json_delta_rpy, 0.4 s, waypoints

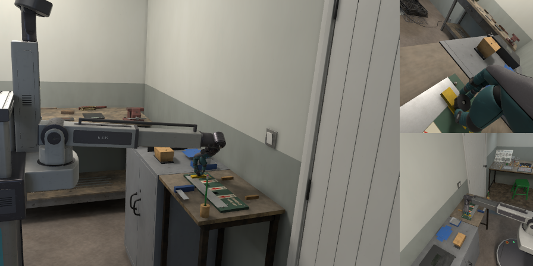R 765 18 48, -1 1 -100, -31 95 1, 27, tips 15 25 122, 24 66 123, 6 67 123, -9 31 77, -18 32 69. Base. Camera -11 -1730 739, 39 89 -24, 92 -38 7

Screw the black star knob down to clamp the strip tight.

{"arm": {"position": {"x": -0.2, "y": -0.2, "z": -0.3}, "rotation": {"roll": -0.3, "pitch": 0.0, "yaw": -14.3}, "grip": 0.11, "thumb": {"thumb_x": 3.9, "thumb_y": 35.5, "thumb_z": -15.9}, "index": {"index_x": -3.7, "index_y": -21.8, "index_z": -6.1}, "middle": {"middle_x": -1.2, "middle_y": -18.5, "middle_z": -8.2}, "ring": {"ring_x": 0.1, "ring_y": -1.6, "ring_z": -6.4}, "little": {"little_x": 2.4, "little_y": -1.4, "little_z": -6.8}}}
